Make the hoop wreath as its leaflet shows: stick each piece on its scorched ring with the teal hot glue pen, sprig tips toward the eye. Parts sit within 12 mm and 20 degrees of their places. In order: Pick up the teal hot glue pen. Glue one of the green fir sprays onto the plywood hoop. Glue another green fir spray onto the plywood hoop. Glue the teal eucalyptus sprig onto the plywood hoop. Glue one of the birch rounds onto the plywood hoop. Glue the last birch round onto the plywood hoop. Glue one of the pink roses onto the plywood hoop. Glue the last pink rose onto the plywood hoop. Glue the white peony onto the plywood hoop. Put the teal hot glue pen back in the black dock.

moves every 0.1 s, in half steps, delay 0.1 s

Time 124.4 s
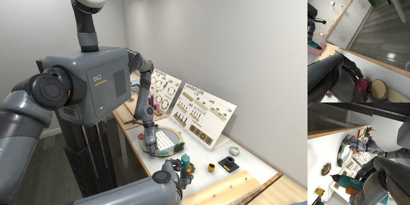C528 R528618344576539552443500582033t517519624i526569625m506568625r487541561e424574280 L497659409519598498493504600031t516480623i525433625m506432625r487459561e488566510

R498498503 Lt500502500i500497500m500497499
R498496503 Lt500503500i500497500m500497500
R498496503 Lt500508500i501489500m500490500r500501502
R498498503498498499500 L500496500t500512500i501485499m500485500r500501504
R496496509 L500482500t500516500i502482499m500482500r500501504
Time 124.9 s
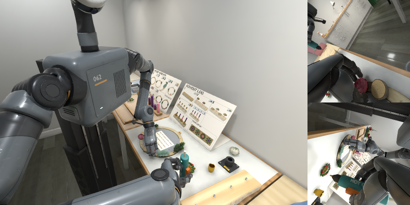C528 R528617344576539552443500582033t517519624i526569625m506568625r487541561e424574279 L497659409519598498493504600041t516484623i526427625m506427625r487459561e488566510

R491492516500498500500 L501466498t500513500i501486500m500486500r500500503
R481496533500496500500 L510454493500496500500t501506500r500500502
R469504552499492502500 L525452486500490500500
R460510570499490502500e500504503 L554460475499482502500r500500501
R456516579499488502500e502508504 L579470467495472504500
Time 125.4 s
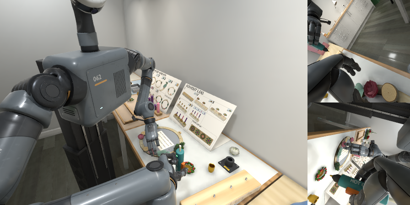C528 R524617352574540555440501580033t517519624i526569625m506568625r487541561e423574280 L500650407519598498489504599076t517500624i528407625m506407625r487460566e492562511

R454518583499488502500e505512506 L602480464493466502500
R451520586499486502500e506516509 L615486466493462502500e535528473
R448520586500486500500e509518512 L619488471495460504500
R448518586502486501500 L620492477495458504500
R448516586500486500500 L620494482493458502500
